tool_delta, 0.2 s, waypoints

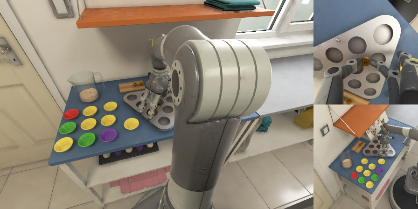R 9 482 540, -2 100 0, -66 -1 -75, 21, tips 0 -24 175, 30 95 177, 0 20 178, -30 95 176. Base. Head -31 42. Camera 1299, 0 67 74, 100 0 0

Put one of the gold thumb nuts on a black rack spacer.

R533428494499501498485t500507498i500501500m500490497r500500500 B501500500 E505499
